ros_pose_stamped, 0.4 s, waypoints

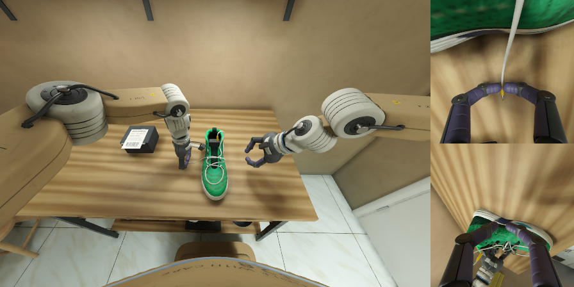R 425 -123 102, 39 42 -82, -91 1 -42, 13, tips 0 -15 146, 0 14 146. L 459 120 2, 0 0 -100, -98 18 0, 1, tips 0 9 130, 0 -9 131. Base. Head 0 48. Camera 105 -1 523, 67 0 -75, 0 -100 0
right_pose: {position: {x: 0.4254, y: -0.1227, z: 0.1025}, orientation: {x: -0.702, y: 0.646, z: -0.002, w: 0.298}}
right_gripper: {position: 0.0125}
right_thumb: {thumb_x: 0.0000, thumb_y: -0.0152, thumb_z: 0.1462}
right_index: {index_x: 0.0000, index_y: 0.0140, index_z: 0.1462}
left_pose: {position: {x: 0.4593, y: 0.1203, z: 0.0025}, orientation: {x: -0.641, y: 0.768, z: 0.002, w: 0.001}}
left_gripper: {position: 0.0008}
left_thumb: {thumb_x: 0.0000, thumb_y: 0.0089, thumb_z: 0.1301}
left_index: {index_x: 0.0000, index_y: -0.0085, index_z: 0.1308}
base: {forward: 0.0000, left: 0.0000, turn_left: 0.000}
head: {pan: -0.002, tilt: 0.837}

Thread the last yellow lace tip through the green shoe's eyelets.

right_pose: {position: {x: 0.4253, y: -0.1226, z: 0.1026}, orientation: {x: -0.702, y: 0.646, z: -0.002, w: 0.298}}
right_gripper: {position: 0.0132}
right_thumb: {thumb_x: 0.0000, thumb_y: -0.0153, thumb_z: 0.1460}
right_index: {index_x: 0.0000, index_y: 0.0140, index_z: 0.1460}
left_pose: {position: {x: 0.4596, y: 0.1193, z: 0.0277}, orientation: {x: -0.538, y: 0.842, z: -0.028, w: 0.016}}
left_gripper: {position: 0.0000}
left_thumb: {thumb_x: 0.0000, thumb_y: 0.0052, thumb_z: 0.1280}
left_index: {index_x: 0.0000, index_y: -0.0025, index_z: 0.1277}
base: {forward: 0.0000, left: 0.0001, turn_left: 0.000}
head: {pan: -0.002, tilt: 0.835}
